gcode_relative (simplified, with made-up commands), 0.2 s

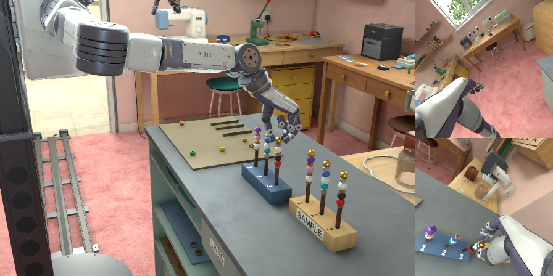R 518 -533 175, -1 0 -100, 97 -24 -1, 16, tips 15 31 124, 24 62 126, 6 63 125, -10 40 62, -21 40 55. L 500 375 385, 0 0 -100, -96 -29 0, 96, tips 15 12 123, 21 -106 124, 4 -106 125, -13 -107 122, -28 -104 102. Base. Camera -22 -1452 591, 33 87 -37, 93 -36 0

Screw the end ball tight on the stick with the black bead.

T1 G91 G1 X0.2 Y-0.4 Z-0.1 A-0.1 B0.0 C15.2 S16.3
T1 M100 (little) -0.2 0.0 0.9
